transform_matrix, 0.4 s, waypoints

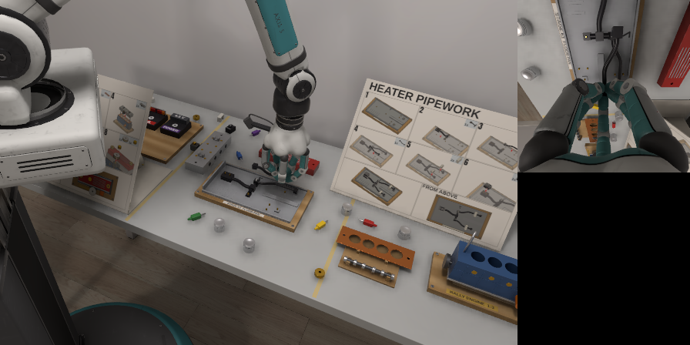R 543 40 94, 0 1 -100, 99 -16 0, 8, tips 0 -10 145, 11 -1 144, 8 10 147, -9 11 145, -9 -3 146. Base. Camera 208 -659 733, 28 72 -64, 95 -32 6
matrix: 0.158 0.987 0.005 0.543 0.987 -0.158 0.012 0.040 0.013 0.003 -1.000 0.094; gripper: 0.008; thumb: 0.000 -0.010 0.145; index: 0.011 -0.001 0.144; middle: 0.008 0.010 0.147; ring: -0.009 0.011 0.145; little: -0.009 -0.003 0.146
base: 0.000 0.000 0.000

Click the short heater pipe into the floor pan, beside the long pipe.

matrix: 0.148 0.989 -0.003 0.519 0.989 -0.148 0.009 0.004 0.008 -0.004 -1.000 0.071; gripper: 0.000; thumb: 0.000 0.003 0.137; index: -0.006 0.002 0.133; middle: -0.006 -0.008 0.132; ring: 0.002 -0.003 0.134; little: 0.010 0.004 0.132
